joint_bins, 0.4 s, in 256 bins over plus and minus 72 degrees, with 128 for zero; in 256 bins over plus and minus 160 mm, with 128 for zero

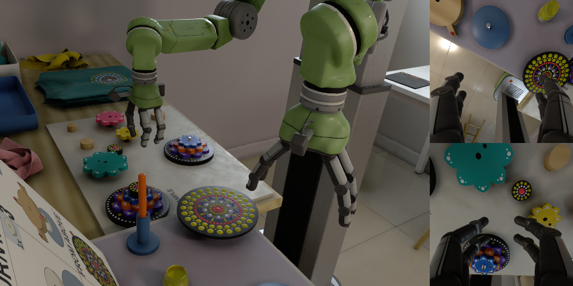R joints -15 -17 41 69 142 115 -118, 427 -100 845, -1 1 -100, 10 -100 -1, 44, tips 18 -29 147, 18 31 147, -18 30 147, -18 -30 146. L joints 37 -35 84 56 131 132 -145, 370 414 984, 0 0 -100, 51 -86 0, 126, tips 18 74 147, 18 -74 147, -18 -74 147, -18 74 147. Torso joints 828. Base. Camera 764 781 1338, -47 -75 -47, -87 49 8

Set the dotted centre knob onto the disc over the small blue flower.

129 132 125 124 130 123 128 66 128 131 128 128 125 128 128 125 128 128 131 127 128 128 128 128 128 128 128 255 128 128 128 128 128 128 128 128 128 128 128 128 128 128 128 128
